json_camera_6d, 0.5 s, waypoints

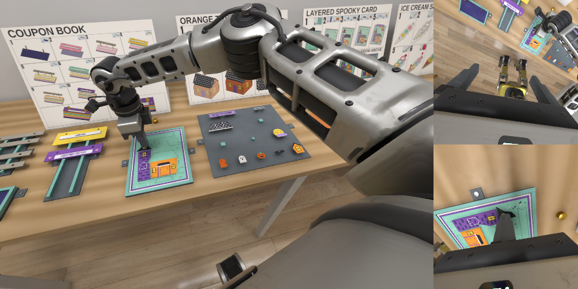R -218 -6 516, 0 66 75, -24 -73 64, 0. L -306 -126 49, 0 67 75, 89 -34 30, 110. Base. Head -27 48. Camera 405, 0 -67 -75
{"right": {"position": [-0.218, -0.006, 0.516], "rotation": [-0.970, 0.181, -0.161, -0.243, -0.725, 0.644], "gripper": 0.000}, "left": {"position": [-0.306, -0.126, 0.049], "rotation": [-0.458, -0.663, 0.592, 0.889, -0.342, 0.305], "gripper": 0.110}, "base": [0.000, 0.000, 0.000], "head": [-0.474, 0.841]}

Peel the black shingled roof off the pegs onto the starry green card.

{"right": {"position": [-0.135, -0.046, 0.519], "rotation": [-0.970, 0.179, -0.164, -0.243, -0.721, 0.649], "gripper": 0.051}, "left": {"position": [-0.305, -0.127, 0.049], "rotation": [-0.458, -0.663, 0.592, 0.889, -0.341, 0.305], "gripper": 0.110}, "base": [0.000, 0.000, 0.000], "head": [-0.474, 0.841]}
